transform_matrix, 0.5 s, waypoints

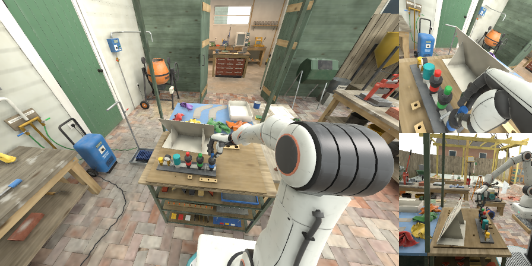R 589 145 185, -9 19 -98, 84 54 3, 13, tips 21 48 176, 34 82 178, 9 84 178, -15 60 80, -31 59 73. Base. Head 6 40. Camera 26 166 822, 76 9 -64, 11 -99 0
matrix: -0.539 0.838 -0.086 0.589 0.816 0.544 0.194 0.145 0.209 0.034 -0.977 0.185; gripper: 0.013; thumb: 0.021 0.048 0.176; index: 0.034 0.082 0.178; middle: 0.009 0.084 0.178; ring: -0.015 0.060 0.080; little: -0.031 0.059 0.073
base: 0.000 0.000 0.000
head: 0.113 0.692

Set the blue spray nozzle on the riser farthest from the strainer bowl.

matrix: -0.539 0.838 -0.086 0.588 0.816 0.544 0.194 0.145 0.209 0.034 -0.977 0.175; gripper: 0.000; thumb: 0.024 0.074 0.167; index: 0.031 0.067 0.173; middle: 0.008 0.072 0.171; ring: -0.014 0.061 0.079; little: -0.030 0.059 0.073
